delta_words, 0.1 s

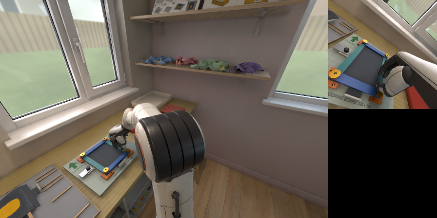R -267 586 565, 0 100 0, -81 0 59, 25, tips 23 46 175, 34 92 178, 9 92 178, -14 57 94, -30 56 84. Base. Camera 1452, 0 49 87, 100 0 0

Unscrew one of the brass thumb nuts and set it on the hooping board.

R right 12 near 12 tipaway 0 open 5t500495502i500501500m500501500r500500500l500500500 B500500500
